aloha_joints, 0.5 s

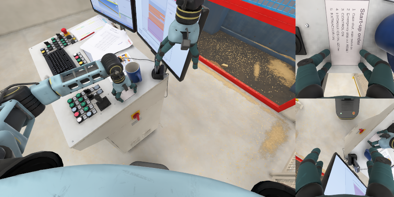R joints 129 18 -117 87 -52 82 148, 471 -51 272, 0 0 -100, 0 100 0, 112, tips 19 -66 131, 19 66 131, -19 66 131, -19 -66 131. L joints 54 45 -67 103 -117 84 8, 476 167 21, 9 -8 -99, 70 -70 12, 69, tips 19 43 131, 19 -43 131, -19 -43 131, -19 43 131. Torso joints 865. Camera 121 9 560, 53 6 -85, 12 -99 0
[0.942, 0.780, -1.176, 1.791, -2.035, 1.471, 0.136, 0.62, 0.019, 0.043, 0.131, 0.019, -0.043, 0.131, -0.019, -0.043, 0.131, -0.019, 0.043, 0.131, 2.247, 0.310, -2.034, 1.518, -0.914, 1.425, 2.575, 1.00, 0.019, -0.066, 0.131, 0.019, 0.066, 0.131, -0.019, 0.066, 0.131, -0.019, -0.066, 0.131, 0.865]

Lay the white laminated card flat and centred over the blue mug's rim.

[0.939, 0.773, -1.182, 1.778, -2.038, 1.467, 0.132, 0.39, 0.019, 0.031, 0.131, 0.019, -0.027, 0.130, -0.019, -0.028, 0.130, -0.019, 0.028, 0.130, 2.245, 0.307, -2.034, 1.509, -0.913, 1.428, 2.571, 1.00, 0.019, -0.066, 0.131, 0.019, 0.066, 0.131, -0.019, 0.066, 0.131, -0.019, -0.066, 0.131, 0.864]
